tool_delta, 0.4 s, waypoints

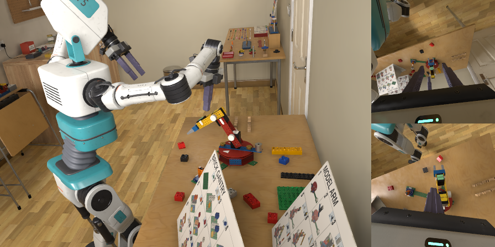R 31 559 1339, -17 98 7, 62 5 78, 0. L -266 444 1534, 55 80 -23, 38 1 93, 60. Base. Camera 1607, -4 42 91, 99 10 0

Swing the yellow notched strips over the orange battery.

R530582530511485482501 L500500500500500500500 B500500500
